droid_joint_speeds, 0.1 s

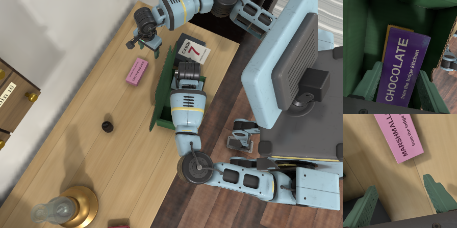R joints 130 31 -99 64 -81 89 -30, 646 -257 101, 1 1 -100, 89 -46 1, 71. L joints 129 3 -88 87 99 -93 -13, 459 -63 126, 0 0 -100, -99 13 0, 52. Torso joints 366. Base. Camera 461 319 1104, 4 -29 -96, -99 -15 0

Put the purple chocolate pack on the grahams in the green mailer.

[0.00, -0.01, 0.00, -0.02, 0.00, 0.00, -0.01, 0.36, -0.19, -0.02, -0.12, -0.03, -0.18, 0.14, -0.04, 0.56, 0.000, 0.000, 0.000, 0.00]
